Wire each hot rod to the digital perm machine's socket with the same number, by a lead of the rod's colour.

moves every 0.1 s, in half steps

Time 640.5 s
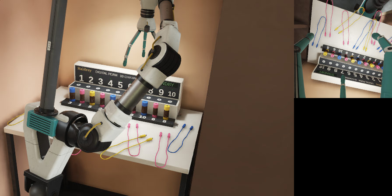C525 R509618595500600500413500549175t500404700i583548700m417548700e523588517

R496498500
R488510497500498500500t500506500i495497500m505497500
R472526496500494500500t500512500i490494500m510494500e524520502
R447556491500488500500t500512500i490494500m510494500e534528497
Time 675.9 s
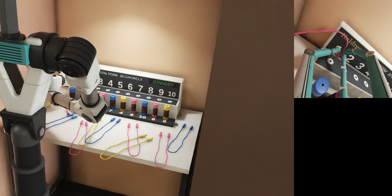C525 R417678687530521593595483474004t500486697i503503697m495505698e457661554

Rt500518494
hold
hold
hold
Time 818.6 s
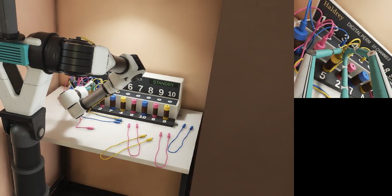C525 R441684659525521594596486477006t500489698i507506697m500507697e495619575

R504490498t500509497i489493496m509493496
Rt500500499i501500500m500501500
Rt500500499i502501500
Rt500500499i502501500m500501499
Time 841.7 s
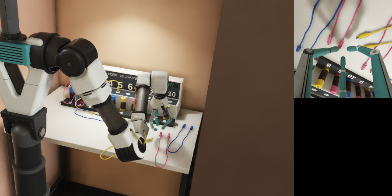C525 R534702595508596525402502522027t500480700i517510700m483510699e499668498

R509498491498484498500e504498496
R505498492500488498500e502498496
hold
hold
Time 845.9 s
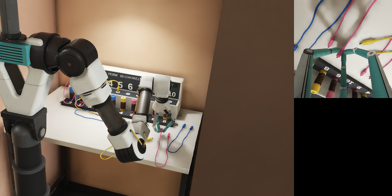C525 R536707595507597525401503514006t500485697i504505696m496505697e499669497

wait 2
R496508500
R496518500
R496526498
R498524498t500513496i488491494m514490493
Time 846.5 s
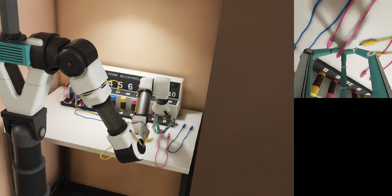C525 R536709595507597525401503514006t500485697i504505696m496505697e499669496

R498516498t500504499i496497498m505496498
Rt500499500i501500500m499500500
Rt500499500i501501500m499501500
Rt500499500i501501500m499501500
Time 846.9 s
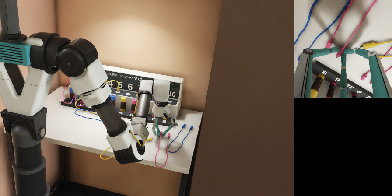C525 R536711595507597525401503514010t500482698i506506696m495506697e498669495

Rt500499500i502501500m498501500
R498498500t500494500i507503501m493503500
Rt500488501i515507502m484508501
Ri515506503m484507502
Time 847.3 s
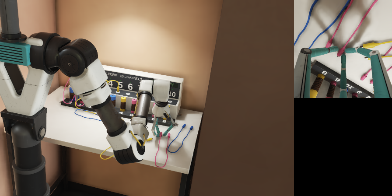C525 R536711595507597525401503514019t500478698i510508697m490508697e498669495

Rt500495501i511504502
Rt500500501i508503502m495502501
Ri508503502
Ri509504502
Ri509504502
R496498498i510504503
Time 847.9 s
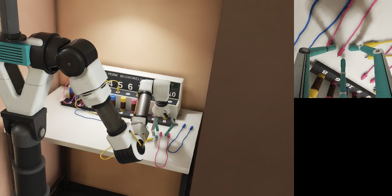C525 R536711595507597525401503514042t500471700i521513698m476514699e498669496

R496490498i510504503
R496480498i510504503e501498506
R498470498i509504502e503498508
R498466498t500503500i499499500m502498500
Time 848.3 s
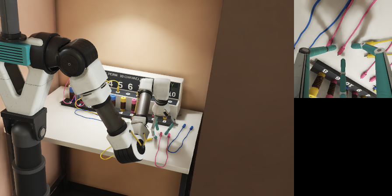C525 R536710595507597525401503514048t500471700i530516701m476514699e498669496

R498472500t500505500i488494499m504497500
Rt500505500i487493499
Rt500505500i493497499m504498500
Rt500501500i497499499m502499500
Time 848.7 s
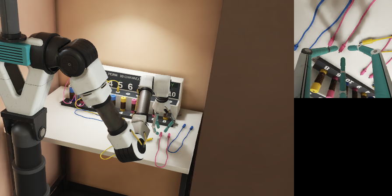C525 R536706595507597525401503514034t500476699i520511700m479512699e499669497

Rt500509498i489494496m511494497
Rt500502500i498499500m502499500
Rt500508498i491495497m509495497
Rt500497501i505503502m496502502
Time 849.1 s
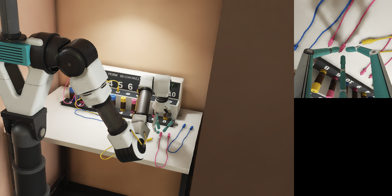C525 R536706595507597525401503514020t500483699i513508698m486508698e499669497

hold
Rm495503502
hold
hold
R498502498
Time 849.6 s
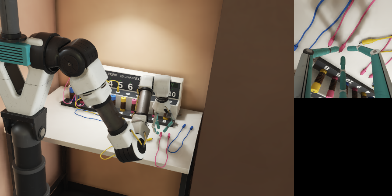C525 R536706595507597525401503514027t500480699i517510700m483510700e499669497

R498510498
R498522498
R496532498
R498540498
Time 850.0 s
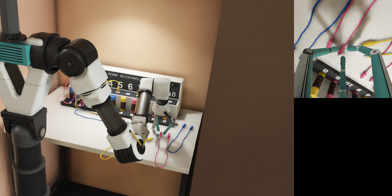C525 R536709595507597525401503514027t500480699i517510700m483510700e498669496

R498540500500502500500
R498534500
R498532500t500502500i502500502m503499500
Rt500504501i503500504m505497500
